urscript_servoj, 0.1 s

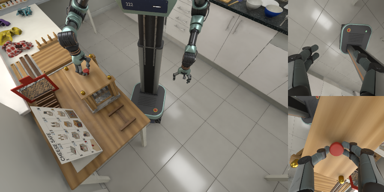R joints -16 43 126 42 -101 32, 330 -343 1053, 0 1 -100, 99 -14 0, 29, tips 0 -23 145, 12 22 146, -12 23 146. L joints -48 12 108 9 -60 94, 115 289 829, 0 0 -100, 1 -100 0, 90, tips 0 54 145, 12 -53 147, -12 -53 147. Torso joints 932. Base. Camera 840 152 1734, -50 -12 -86, -20 98 -2
servoj([-0.2719, 0.7450, 2.2003, 0.7393, -1.7683, 0.5653]) # right
rq_move(197) # right
set_thumb([0.000, -0.023, 0.145]) # right
set_index([0.012, 0.022, 0.146]) # right
set_middle([-0.012, 0.023, 0.146]) # right
servoj([-0.8348, 0.2079, 1.8797, 0.1648, -1.0399, 1.6471]) # left
rq_move(74) # left
set_thumb([0.000, 0.054, 0.145]) # left
set_index([0.012, -0.053, 0.147]) # left
set_middle([-0.012, -0.053, 0.147]) # left
set_torso([0.932])
set_base([0.000, 0.000, 0.0000])

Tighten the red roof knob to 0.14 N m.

servoj([-0.2742, 0.7486, 2.2026, 0.7395, -1.7628, 1.0476]) # right
rq_move(228) # right
set_thumb([0.000, -0.013, 0.142]) # right
set_index([0.012, 0.015, 0.144]) # right
set_middle([-0.012, 0.016, 0.144]) # right
rq_move(73) # left
set_thumb([0.000, 0.054, 0.146]) # left
set_index([0.012, -0.052, 0.147]) # left
set_base([0.000, 0.000, -0.0001])
